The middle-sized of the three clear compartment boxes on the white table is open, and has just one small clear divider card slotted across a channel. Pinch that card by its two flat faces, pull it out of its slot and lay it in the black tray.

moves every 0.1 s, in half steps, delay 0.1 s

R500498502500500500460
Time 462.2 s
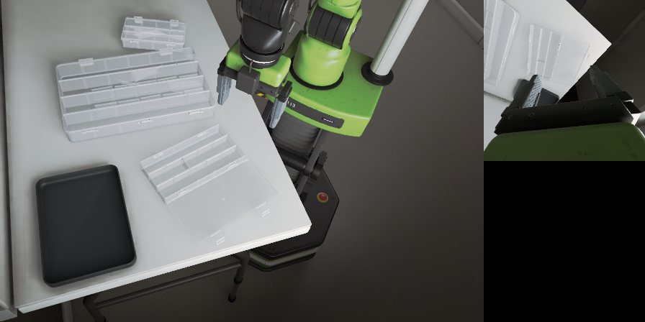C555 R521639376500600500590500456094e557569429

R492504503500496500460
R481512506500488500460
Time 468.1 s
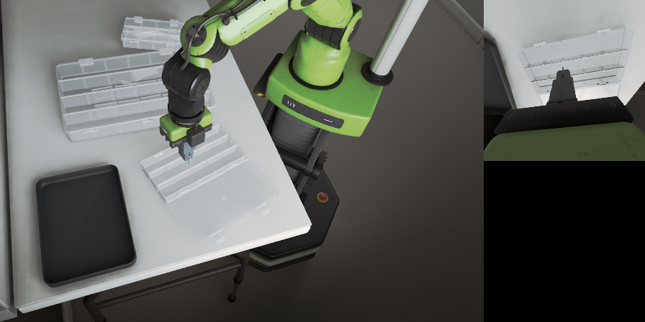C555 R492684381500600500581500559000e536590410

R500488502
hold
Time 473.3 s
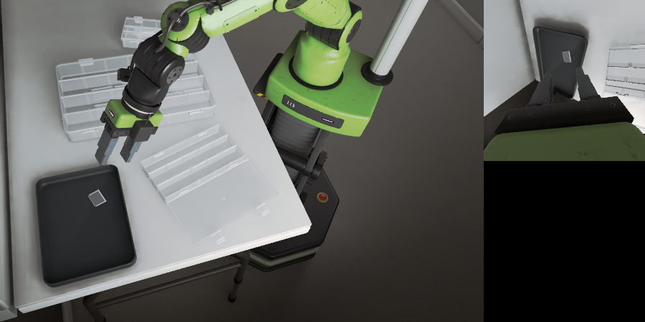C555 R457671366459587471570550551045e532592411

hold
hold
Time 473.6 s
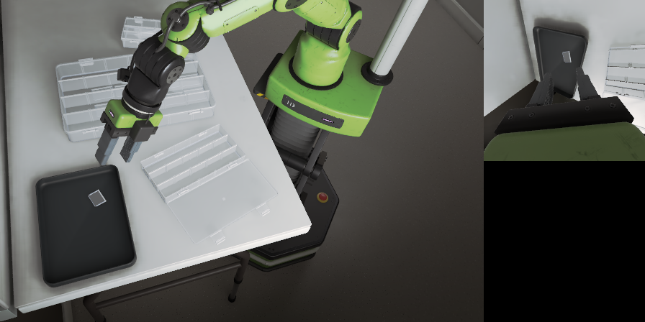C555 R457671366459587471570550551045e532592411

done
